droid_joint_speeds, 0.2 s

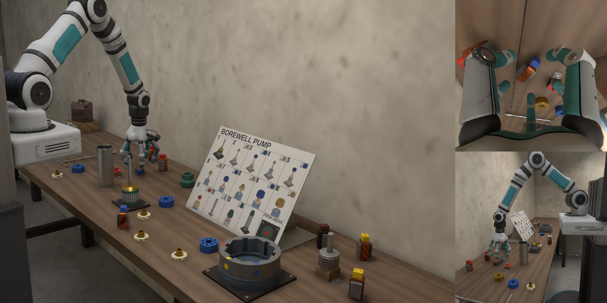R joints -15 43 106 10 27 -126, 565 157 68, 5 9 -99, -67 74 4, 87, tips 0 -52 147, 49 -16 147, 30 41 146, -30 41 146, -49 -16 147. Torso joints 724. Base. Camera -536 -1321 638, 71 65 -28, 68 -73 2

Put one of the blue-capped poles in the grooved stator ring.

[-0.01, 0.24, -0.09, 0.06, -0.15, -0.05, 0.45, 0.000, 0.000, 0.000, 0.000, 0.000, 0.000, 0.000, 0.000, 0.000, 0.000, 0.000, 0.000, 0.000, 0.000, 0.000, 0.000, 0.000, 0.000, 0.00]
